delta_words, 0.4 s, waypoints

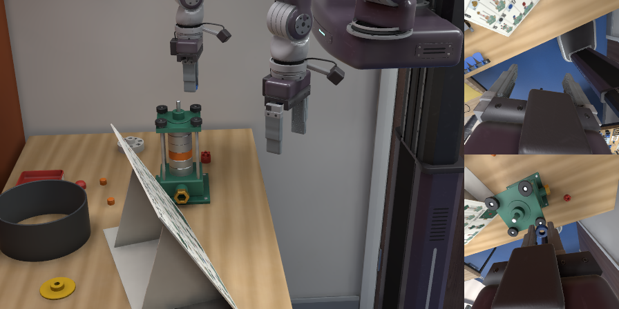R -105 584 1601, 0 100 0, 11 0 99, 25. L 100 537 1182, 0 100 0, 50 0 86, 94. Base. Camera 855, 0 44 90, 100 1 0

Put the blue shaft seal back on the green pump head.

R left 39 up 6 near 49 ccw 10 close 25 L right 0 B500500500
